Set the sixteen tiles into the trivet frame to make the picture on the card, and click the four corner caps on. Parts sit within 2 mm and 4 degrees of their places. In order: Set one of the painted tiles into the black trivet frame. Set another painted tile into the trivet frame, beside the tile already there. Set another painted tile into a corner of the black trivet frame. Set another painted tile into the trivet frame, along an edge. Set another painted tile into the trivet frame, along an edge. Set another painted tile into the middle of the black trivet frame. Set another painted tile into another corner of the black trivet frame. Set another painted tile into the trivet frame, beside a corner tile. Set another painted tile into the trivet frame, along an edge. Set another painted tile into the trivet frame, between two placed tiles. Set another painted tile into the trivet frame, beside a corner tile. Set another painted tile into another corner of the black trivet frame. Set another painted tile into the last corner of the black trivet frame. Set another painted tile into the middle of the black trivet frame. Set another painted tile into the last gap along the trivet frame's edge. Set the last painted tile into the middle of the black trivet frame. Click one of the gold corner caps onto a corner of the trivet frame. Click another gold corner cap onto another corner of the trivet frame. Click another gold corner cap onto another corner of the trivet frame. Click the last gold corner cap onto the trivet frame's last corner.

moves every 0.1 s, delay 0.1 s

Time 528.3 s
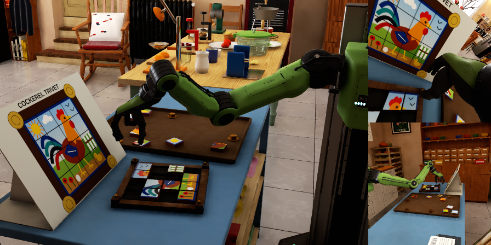C521 R459623537499600497410500545056t516511624i524582625m507582626r490540566e529613571

R501499500 B499500438
R501499500 B499500448
B500500461
R501500498 B500500477
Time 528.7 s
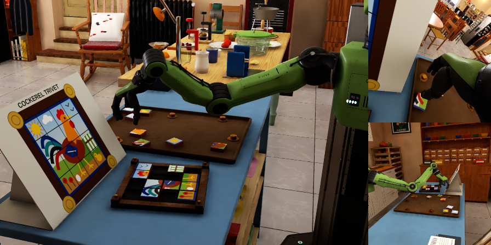C521 R454623574498600497420501560056t516511624i524582625m507582626r490540566e528613594

hold
R501500498
hold
hold
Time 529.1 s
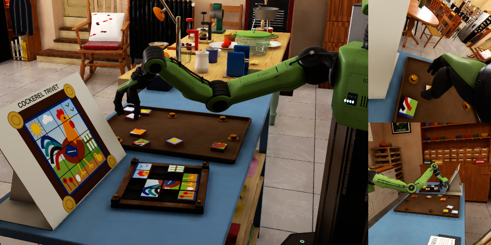C521 R454623581498600497423501563056t516511624i524582625m506582626r490540566e529613599

hold
hold
R489501508502499507500
R478503517505497515500
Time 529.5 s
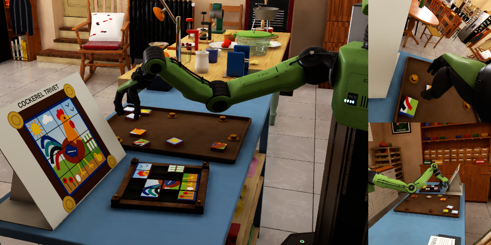C521 R454623581498600497423500563056t516511624i524582625m506582626r490540566e529613599

R469504524507495521500
R466502525508492524500
R467500521508489525500
R472500517508487523500
